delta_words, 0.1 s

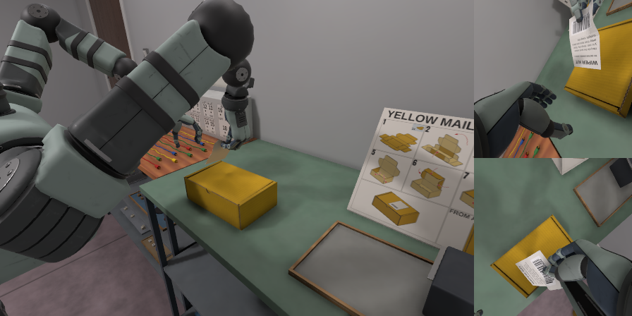R -37 264 691, -50 70 51, 49 71 -50, 0, tips 13 36 105, 18 45 105, 4 44 105, -11 39 102. L -179 301 807, 0 100 0, -91 0 -42, 54, tips 12 -6 105, 17 -72 105, 3 -72 105, -11 -73 102. Base. Camera 1317, -3 41 91, 100 6 0

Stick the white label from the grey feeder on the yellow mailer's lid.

R left 1 down 7 away 1 tipaway 0 open 1t501515494i499493497m500494497r500500500 L right 0 tipaway 0 close 1t500500500i500501500m500501500r500501500 B500500500
